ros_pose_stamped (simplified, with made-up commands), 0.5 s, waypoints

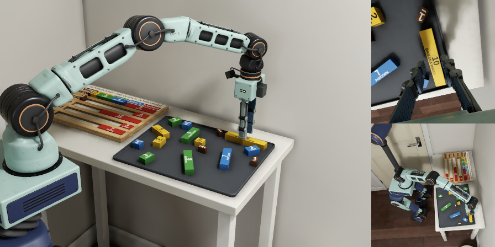R 673 -197 56, 0 0 -100, 98 21 0, 35. Base. Camera -548 -1069 845, 65 60 -46, 69 -73 1
pose: {position: {x: 0.6734, y: -0.1969, z: 0.0559}, orientation: {x: -0.627, y: -0.779, z: 0.000, w: 0.002}}
gripper: {position: 0.0351}
base: {forward: 0.0000, left: 0.0000, turn_left: 0.000}

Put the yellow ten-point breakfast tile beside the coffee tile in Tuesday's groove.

pose: {position: {x: 0.6750, y: -0.1956, z: 0.0388}, orientation: {x: -0.630, y: -0.777, z: 0.000, w: 0.003}}
base: {forward: -0.0002, left: 0.0000, turn_left: 0.000}
